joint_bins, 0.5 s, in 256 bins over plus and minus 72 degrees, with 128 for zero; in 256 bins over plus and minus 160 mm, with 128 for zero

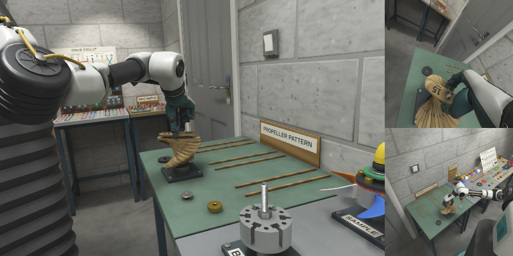R joints -10 45 116 53 -62 -12, 400 -336 137, 0 3 -100, 88 48 1, 32, tips 15 22 124, 24 69 126, 6 70 125, -10 43 56, -22 42 50. Torso joints 460. Base. Camera -148 -867 322, 74 63 -22, 64 -77 -7

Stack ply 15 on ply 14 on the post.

128 127 127 128 128 127 105 126 110 131 129 140 130 128 138 130 128 128 128 128 128 128 128 128 128 128
